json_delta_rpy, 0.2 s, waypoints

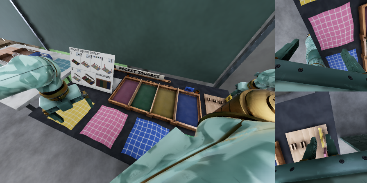R 72 -825 901, 18 -28 -94, -83 -56 1, 24. L 440 52 1032, 0 0 -100, 0 -100 0, 110. Base. Head -35 48. Camera 125 -45 1386, 55 -38 -74, -58 -82 0

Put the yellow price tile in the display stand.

{"right": {"position": {"x": 1.3, "y": -2.2, "z": -21.5}}, "left": {"position": {"x": 0.2, "y": -0.3, "z": -0.1}}, "base": {"forward": 0.1, "left": 0.0, "turn_left": 0.0}}
